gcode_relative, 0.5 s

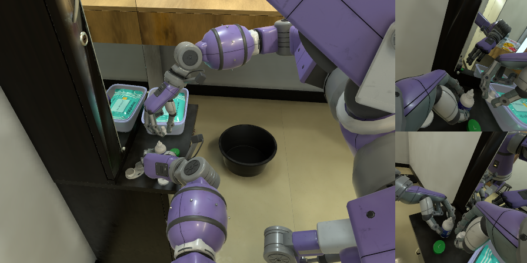R 505 -302 74, -10 16 -98, 85 53 0, 10, tips 14 34 124, 23 55 125, 7 62 126, -10 43 56. L 507 -247 33, 15 -81 -57, -98 -18 0, 24, tips 15 -27 125, 24 -67 126, 6 -65 126, -10 -43 56. Camera 314 318 661, 11 -73 -68, -99 -13 -2

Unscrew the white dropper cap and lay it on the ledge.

T1 G91 G1 X-0.6 Y-1.8 Z-49.3 A-0.2 B-0.2 C-1.6 S0.0
T2 G91 G1 X-0.1 Y-0.1 Z0.0 A0.0 B0.0 C0.0 S9.4
